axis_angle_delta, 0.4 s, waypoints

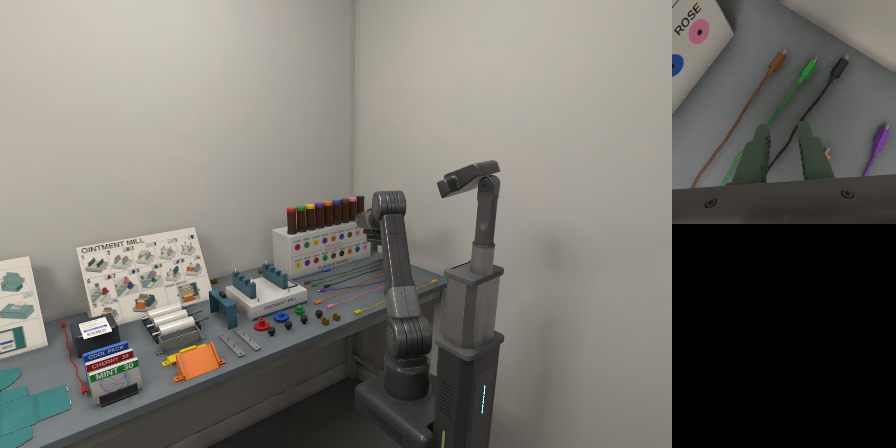R 618 -400 97, 32 -38 -87, -76 -65 0, 24. Base. Camera -720 867 732, 77 -58 -27, -60 -80 -1

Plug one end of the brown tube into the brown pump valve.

position: 5.3 -4.8 -1.1; rotation: -0.10 -0.05 -0.99 26.2
base: 0.0 0.0 0.0
